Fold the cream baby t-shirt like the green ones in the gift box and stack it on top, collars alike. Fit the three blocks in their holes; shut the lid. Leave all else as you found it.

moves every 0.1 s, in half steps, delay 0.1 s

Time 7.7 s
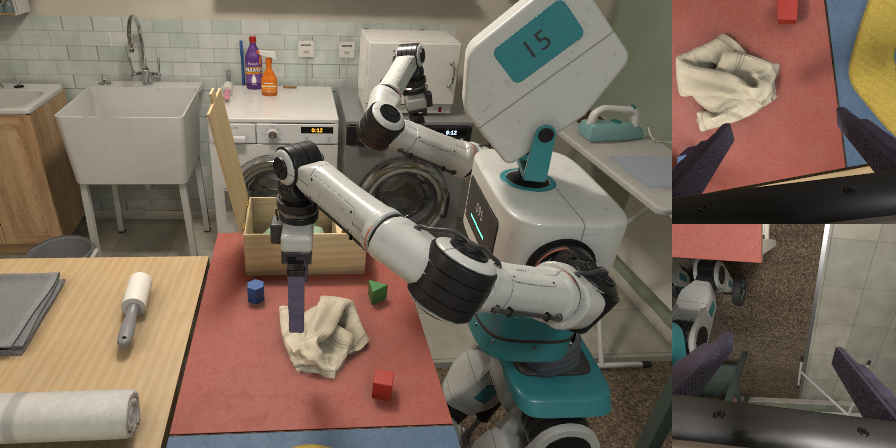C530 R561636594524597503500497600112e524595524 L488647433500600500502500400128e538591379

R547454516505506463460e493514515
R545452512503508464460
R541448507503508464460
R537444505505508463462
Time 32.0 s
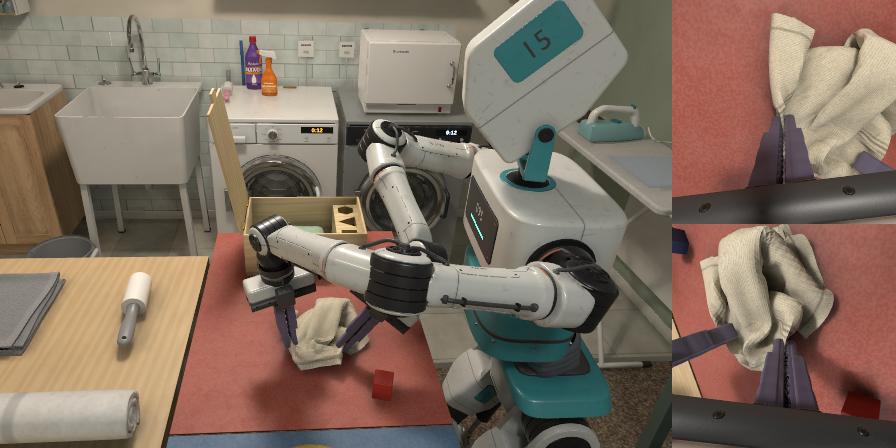C530 R508684449448585506581551469003e525601512 L481688453512599506590487541004e525606397

R497478512 L494474498498488502500
R497478512498500498500 L496470496498488502500
R497476512496500498500 L496470496498488500500
R497476514496500498500 L494470496500486500500
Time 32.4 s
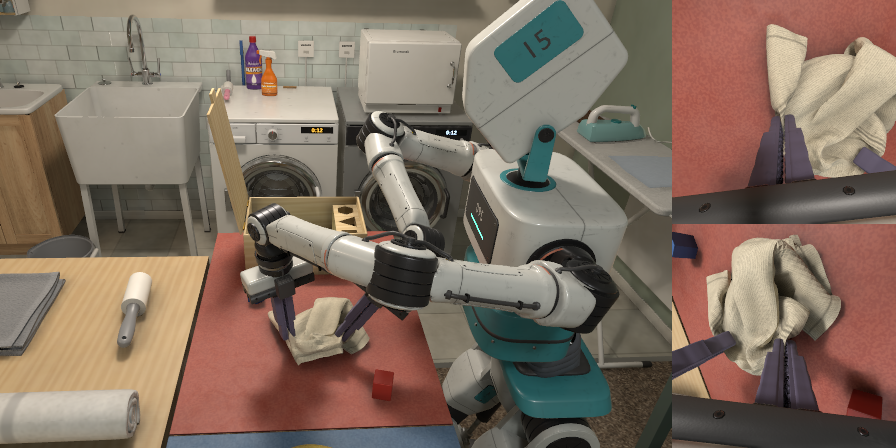C530 R507679451450586504581549469003e524598518 L480682453510599506587488548004e526603397

R497474514496498496500 L494470496500486502500
R495472512496498496500 L496468494498486502500
R495472514496498498500 L496466496498484502500
R495472514496500498500 L494466496498484502500
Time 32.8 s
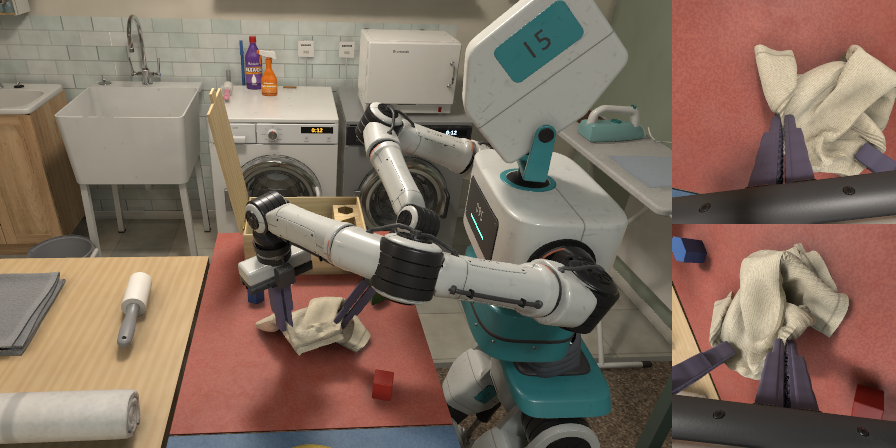C530 R506673454451587500583546468003e524595525 L479675452508599506581490558004e527599396

R495472514496500496500 L495466492498484502500
R495470514496498496500 L497466492498482502500
R493468515496496498500 L500466494500478502500
R493468515498496498500 L500464494500474502500
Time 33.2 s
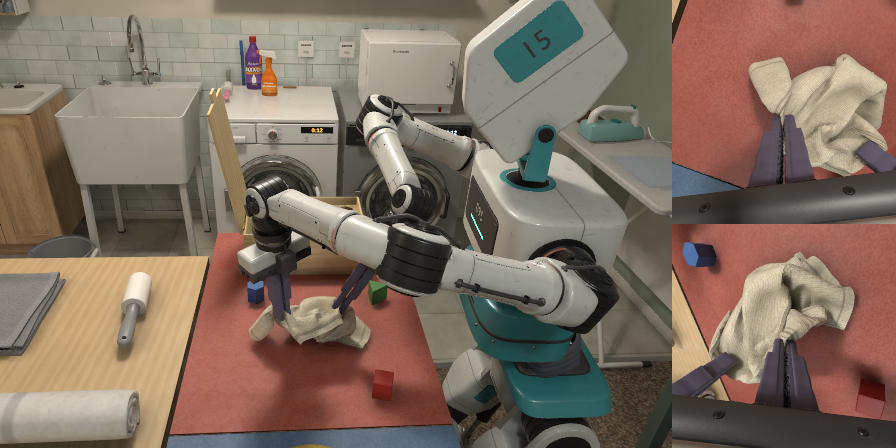C530 R505667458453588496584543467003e524593532 L478667450506600506573492568004e528595395

R493466515498494498500 L499464492502470502500
R493466517500492500500 L499464492502466502500
R491466517500492500500 L499464490502464502500e519472486
R489464515502492498500 L501464488502464504500
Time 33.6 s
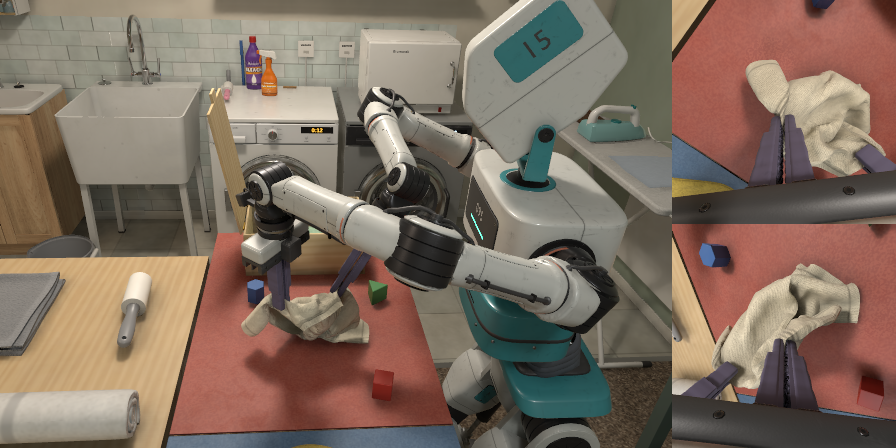C530 R503659461454589493586542471003e525591539 L478659449502600508554492583004e531591393

R489464515502492498500 L501464488502464504500
R489464515500492500500 L499466486502464504500
R487464515500492500500 L499464486502464502500
R487464515500490498500 L501464488502462502500
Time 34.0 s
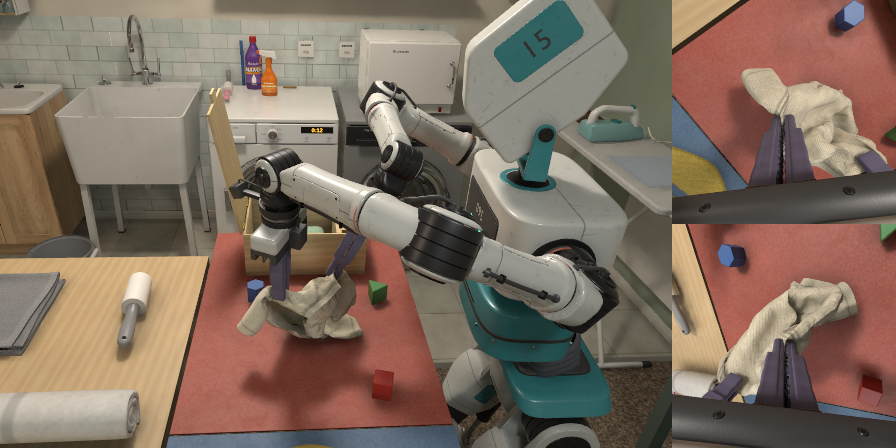C530 R501651464456589490588541477003e526589545 L478651446497599510530491595004e535585389

R487464513500490498500 L501464486502462504500
R487468513500492500500 L499468486502466504500
R492480507502496500500 L499480490502478502500
hold
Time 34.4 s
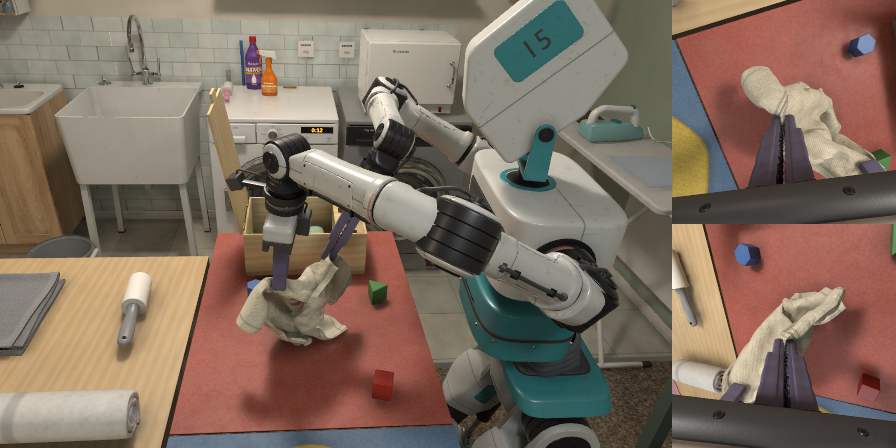C530 R498644467457589487590541483003e528588551 L478644443492599511504490599004e540581387

L500500500
hold
hold
hold
